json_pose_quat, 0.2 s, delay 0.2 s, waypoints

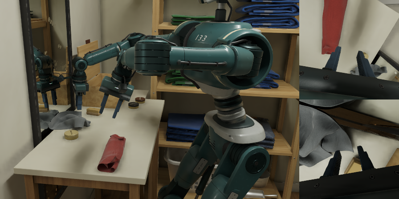R 535 -427 53, 7 -4 -100, 14 -99 5, 39. L 429 -10 161, 32 -12 -94, 91 -23 34, 38. Base. Camera 527 1046 542, -22 -93 -30, -97 22 2
{"right": {"position": [0.535, -0.427, 0.053], "rotation": [0.021, 0.997, 0.071, 0.032], "gripper": 0.039}, "left": {"position": [0.429, -0.010, 0.161], "rotation": [0.146, 0.779, 0.603, 0.092], "gripper": 0.038}, "base": [0.000, 0.000, 0.000]}

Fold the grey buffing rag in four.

{"right": {"position": [0.535, -0.429, 0.033]}}
